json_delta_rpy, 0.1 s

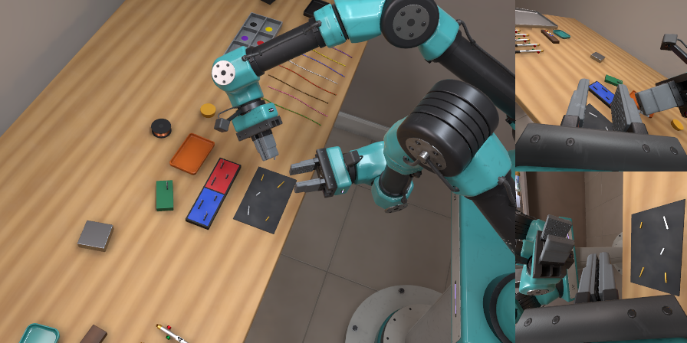R 634 -43 153, -56 63 -54, 71 3 -70, 2. L 559 20 170, 90 43 -5, 43 -88 18, 32. Camera 565 677 1079, 7 -58 -81, -97 -21 6

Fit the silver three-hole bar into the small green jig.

{"right": {"position": {"x": 1.3, "y": -2.1, "z": 4.7}, "rotation": {"roll": -1.8, "pitch": 2.1, "yaw": 0.5}, "grip": 0.04}, "left": {"position": {"x": 1.3, "y": -20.0, "z": -6.1}, "rotation": {"roll": 1.0, "pitch": -1.1, "yaw": -3.4}}}
